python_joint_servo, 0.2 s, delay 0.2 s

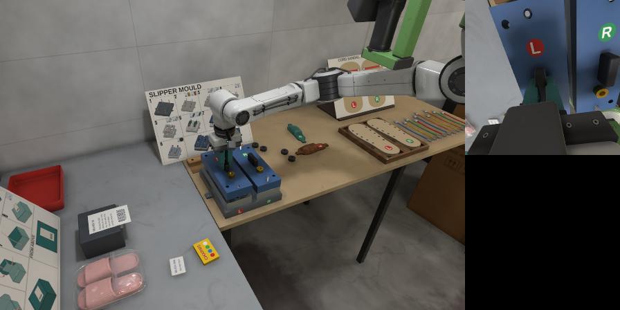R joints -15 69 -90 84 69 -88 97, 699 467 98, 0 0 -100, 5 -100 0, 16. Torso joints 486. Base. Camera -56 762 717, 75 -32 -58, -39 -92 1
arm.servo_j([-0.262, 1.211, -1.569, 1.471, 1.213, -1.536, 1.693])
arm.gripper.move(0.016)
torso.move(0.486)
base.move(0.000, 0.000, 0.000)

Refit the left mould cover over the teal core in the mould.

arm.servo_j([-0.267, 1.200, -1.571, 1.456, 1.203, -1.528, 1.685])
arm.gripper.move(0.008)
